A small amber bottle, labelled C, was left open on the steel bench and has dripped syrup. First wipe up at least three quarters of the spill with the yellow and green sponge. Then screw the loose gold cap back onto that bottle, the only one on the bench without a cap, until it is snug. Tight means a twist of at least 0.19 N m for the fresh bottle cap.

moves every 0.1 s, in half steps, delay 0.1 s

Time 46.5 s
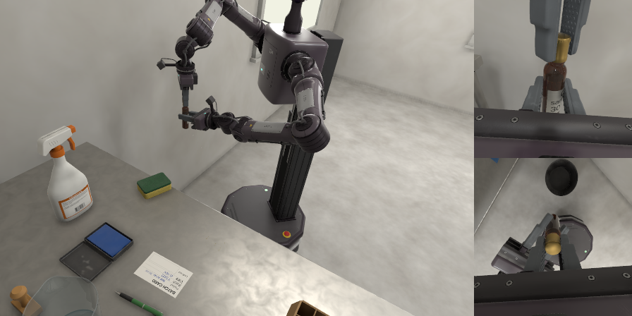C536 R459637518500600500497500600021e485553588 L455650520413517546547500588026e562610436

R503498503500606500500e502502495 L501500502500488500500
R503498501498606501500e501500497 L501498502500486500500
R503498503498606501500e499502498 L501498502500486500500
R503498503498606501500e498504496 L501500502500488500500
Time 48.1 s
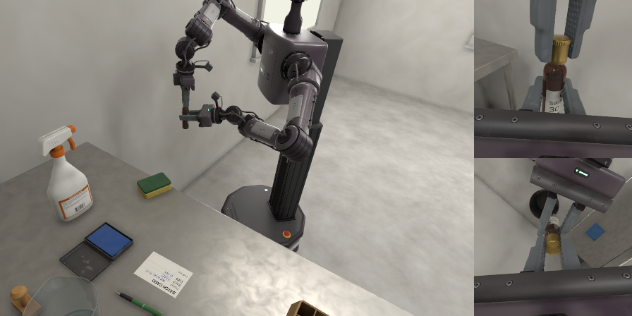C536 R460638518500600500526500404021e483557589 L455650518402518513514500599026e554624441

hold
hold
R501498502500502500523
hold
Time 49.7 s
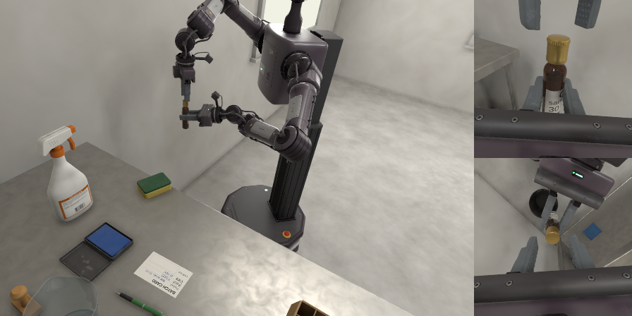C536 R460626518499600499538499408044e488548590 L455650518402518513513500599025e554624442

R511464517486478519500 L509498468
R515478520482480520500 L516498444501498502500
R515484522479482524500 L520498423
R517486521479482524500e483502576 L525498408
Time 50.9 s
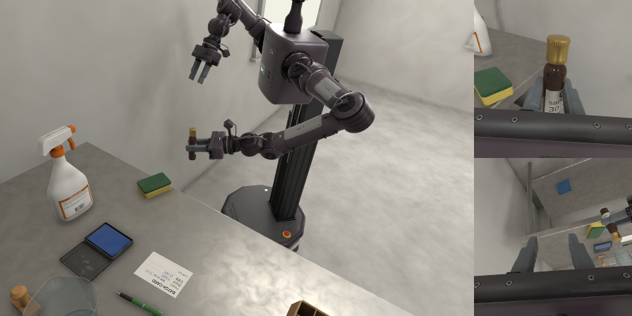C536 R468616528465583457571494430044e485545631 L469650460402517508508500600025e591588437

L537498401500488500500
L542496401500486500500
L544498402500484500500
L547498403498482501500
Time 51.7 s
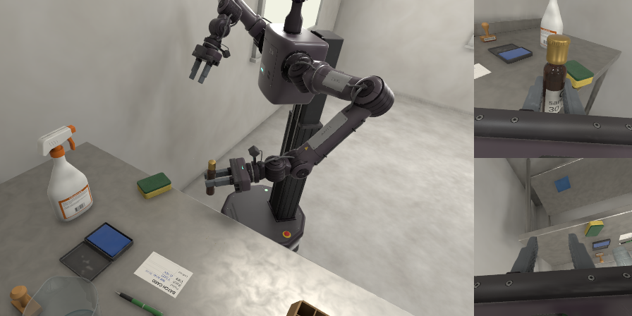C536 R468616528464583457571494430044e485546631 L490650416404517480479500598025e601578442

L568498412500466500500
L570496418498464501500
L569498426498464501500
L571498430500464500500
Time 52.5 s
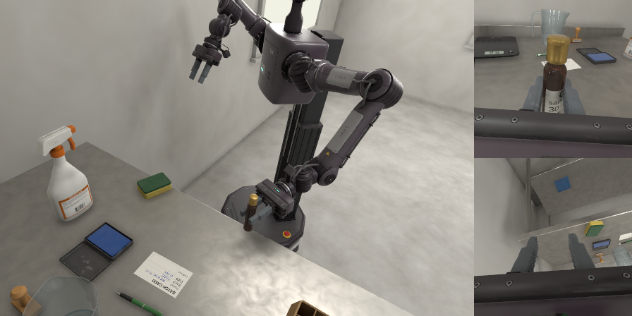C536 R468616528464583457571494430044e485546631 L520650382428518433432500574025e607575446

L571498436498464501500e510506504
L568510438500466500500e501510497
L557520443500472500500e492518490
L531532464500482500500
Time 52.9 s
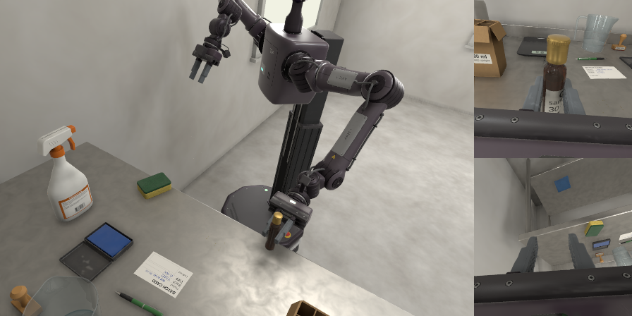C536 R468616528464583457571494430044e485546631 L535653368446517418416500555025e607577446

L507538484
L498530496
L499518503
hold
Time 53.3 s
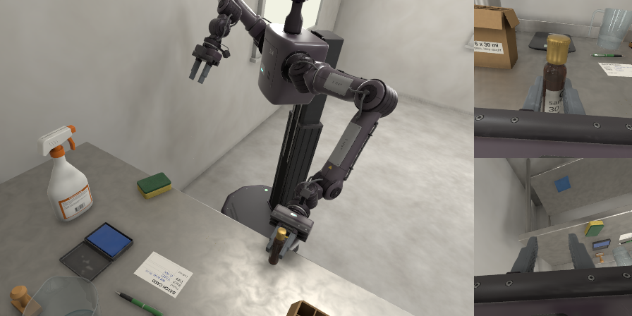C536 R468616528464583457571494430044e485546631 L535660365449517416415500552025e603582443

L502500504
hold
hold
hold
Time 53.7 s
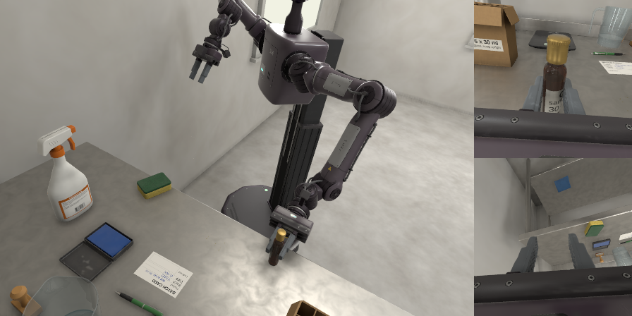C536 R468616528464583457571494430044e485546631 L535660365449517416415500552025e603582442

hold
L501496502500500500530
hold
hold
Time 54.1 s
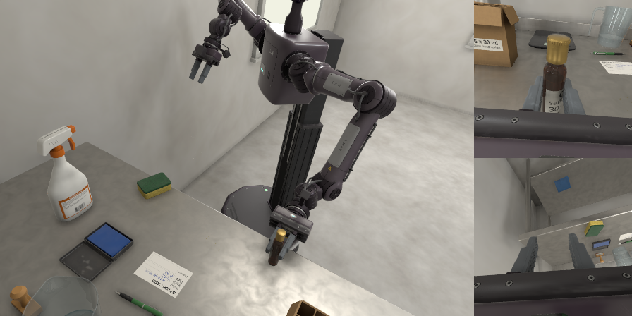C536 R468616528464583457571494430044e485546631 L535660365449518416415500552025e603582443

L502498504
hold
hold
hold
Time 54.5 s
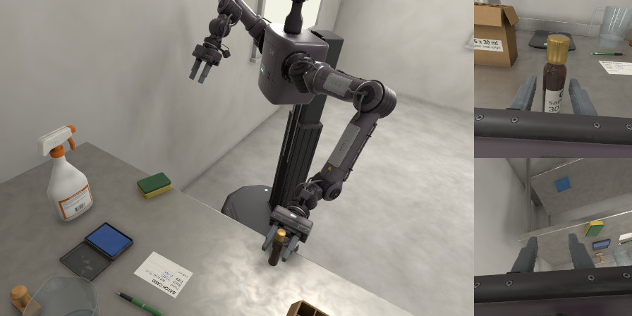C536 R468616528464583457571494430044e485546631 L535660365449517416415500552055e603582443

hold
L506496510
L514492524
L528484543501500497500
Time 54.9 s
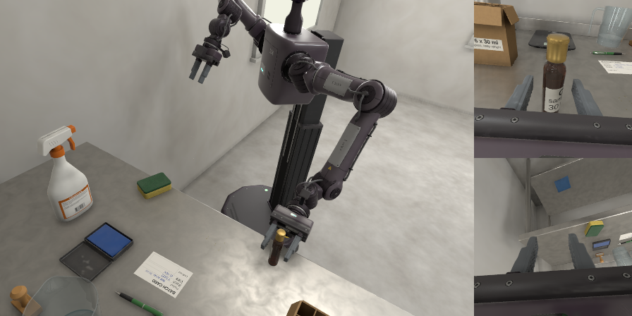C536 R468616528464583457571494430044e485546631 L536660367449517416415500552055e604581443

L539476560507500495500
L537468560514500492500
L526462543523500487500
L516460530530502484500
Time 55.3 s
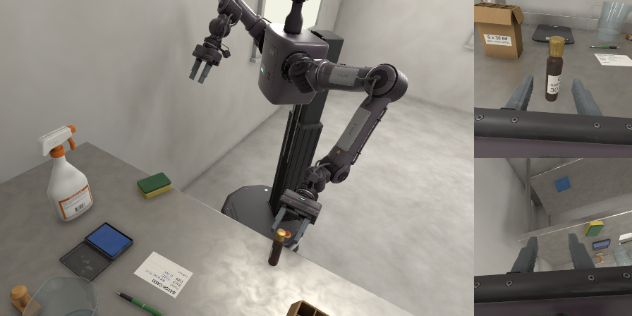C536 R468616528464583457571494430044e485546631 L544654378451530418414500552055e612567453

L515458526531502481500
L515460526531500481500
L514464524529500482500e504442557
L515470520523500487500e499458541
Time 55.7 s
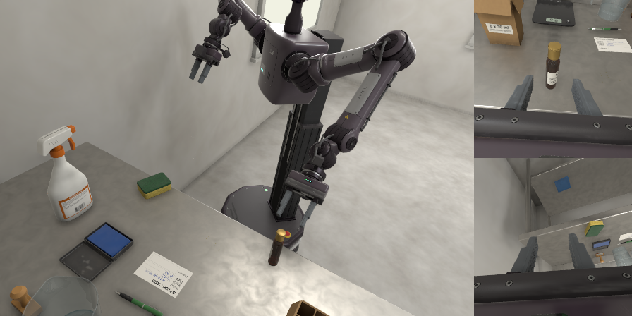C536 R468616528464583457571494430044e485546631 L546645384456554428415500553055e616551468

L512478514516500491500
L508488510510500494500
hold
hold
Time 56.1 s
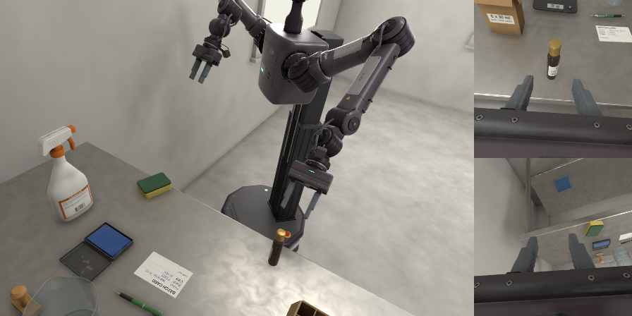C536 R468616528464583457571494430044e485546631 L548642386459562433415500552055e615546472

L501498502
hold
hold
hold
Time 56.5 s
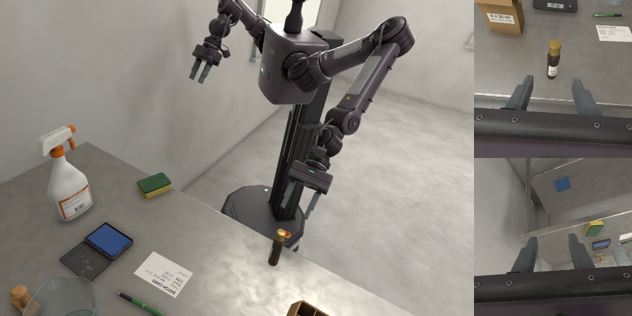C536 R468616528464583457571494430044e485546631 L548642385459562433415500552055e615546472

hold
hold
hold
hold
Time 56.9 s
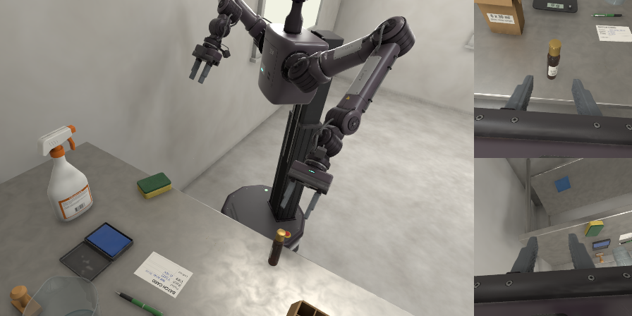C536 R468616528464583457571494430044e485546631 L548642385459562433415500552055e615546472

hold
hold
hold
hold
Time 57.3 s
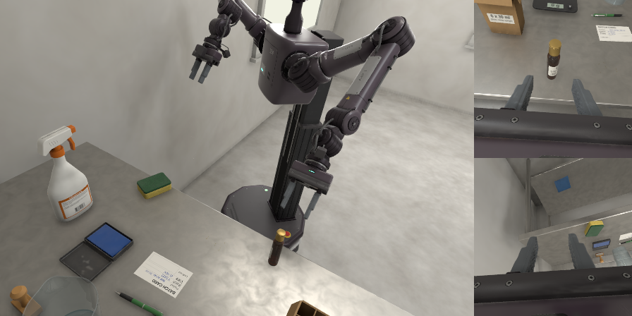C536 R468616528464583457571494430044e485546631 L548642385459562433415500552055e615546472

hold
hold
hold
hold
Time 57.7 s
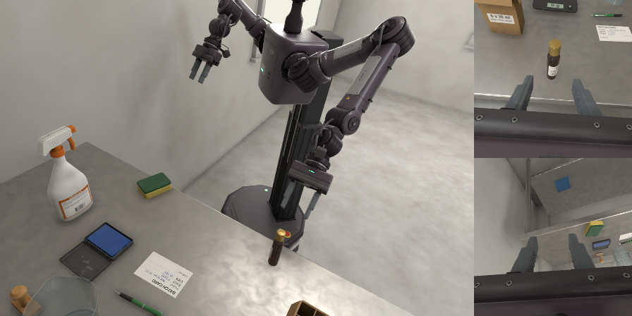C536 R468616528464583457571494430044e485546631 L548642385459562433415500552055e615546472

done
